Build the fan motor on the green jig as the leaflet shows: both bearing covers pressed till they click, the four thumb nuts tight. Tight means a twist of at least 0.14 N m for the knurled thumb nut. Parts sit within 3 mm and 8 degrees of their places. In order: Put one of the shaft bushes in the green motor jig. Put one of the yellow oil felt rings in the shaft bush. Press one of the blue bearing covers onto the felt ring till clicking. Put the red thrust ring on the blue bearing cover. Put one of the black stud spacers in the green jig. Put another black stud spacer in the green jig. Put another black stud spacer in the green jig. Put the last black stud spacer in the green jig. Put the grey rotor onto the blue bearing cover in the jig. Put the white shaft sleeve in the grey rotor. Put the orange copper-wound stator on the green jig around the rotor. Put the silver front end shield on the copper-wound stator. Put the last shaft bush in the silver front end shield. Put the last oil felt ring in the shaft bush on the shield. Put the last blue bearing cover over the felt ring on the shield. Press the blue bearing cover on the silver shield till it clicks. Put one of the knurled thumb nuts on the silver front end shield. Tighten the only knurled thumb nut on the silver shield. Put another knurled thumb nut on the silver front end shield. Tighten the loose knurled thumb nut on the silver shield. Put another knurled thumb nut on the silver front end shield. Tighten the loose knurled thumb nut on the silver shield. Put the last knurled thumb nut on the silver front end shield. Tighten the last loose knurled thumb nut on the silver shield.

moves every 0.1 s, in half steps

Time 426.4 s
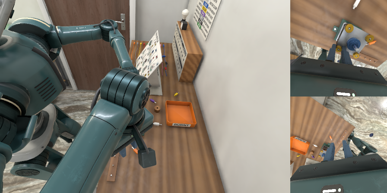C546 R495594289500600500424500435026e462566228 L491645364500600500506500400019e461574431

L498500500500612498500
L498500500500612498500
L498500500500612500500
L498500502500612500500
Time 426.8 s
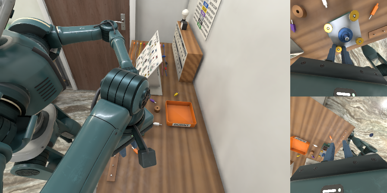C546 R495594289500600500424500435026e462566228 L491645364500600500431500428019e461575431

L498500502500612500500
L498500502500612498500
L500500502502612498500
L500500502502612498500
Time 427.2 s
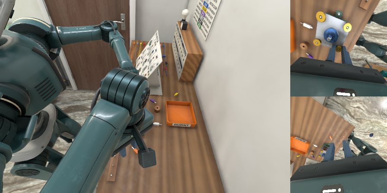C546 R495594289500600500424500435026e462566228 L491645364500600500400500502019e461576431

L500500502502610498500
L500500502500610498500
L500500502500612498500
L500500502500612498500
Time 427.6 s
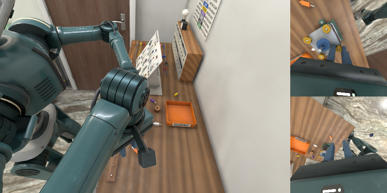C546 R495594289500600500424500435026e462566228 L491645364500600500426500567019e460576431

L500500502500612498500
L500500502500612498500
L500500502500612498500
L502500502500610498500
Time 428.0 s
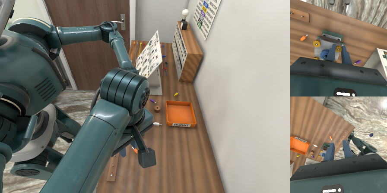C546 R495594289500600500424500435026e462566228 L490645364500600500510500600019e460576431

L502500502500610498500
L502500502500612498500
L502500500500604498500e500486498
L500500500500566498500
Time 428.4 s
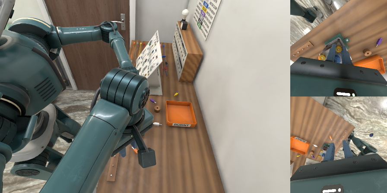C546 R495594289500600500424500435026e462566228 L491645364500600499578501562019e460576431

hold
L500500500502504500500
hold
hold
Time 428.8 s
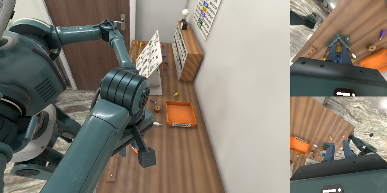C546 R495594289500600500424500435026e462566228 L491645364500600500585500553019e461575431

L500500500500488500515
L500500500500472500506
L500500500500440500500
L500500500500410500500
